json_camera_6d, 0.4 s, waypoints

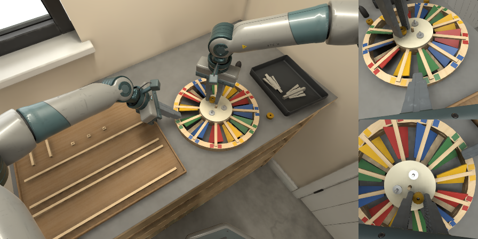R 125 -79 774, 3 51 86, -90 -36 25, 25. L -9 -15 759, 63 26 74, 24 83 -50, 0. Base. Camera 1549, -3 -51 -86
{"right": {"position": [0.125, -0.079, 0.774], "rotation": [-0.436, 0.782, -0.445, -0.899, -0.360, 0.248], "gripper": 0.025}, "left": {"position": [-0.009, -0.015, 0.759], "rotation": [0.744, -0.485, -0.460, 0.237, 0.835, -0.497], "gripper": 0.000}, "base": [0.000, 0.000, 0.000]}

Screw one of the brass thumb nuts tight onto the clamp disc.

{"right": {"position": [0.125, -0.080, 0.775], "rotation": [-0.446, 0.778, -0.443, -0.894, -0.368, 0.254], "gripper": 0.040}, "left": {"position": [-0.010, -0.013, 0.762], "rotation": [0.748, -0.484, -0.454, 0.236, 0.833, -0.500], "gripper": 0.000}, "base": [0.000, 0.000, 0.000]}
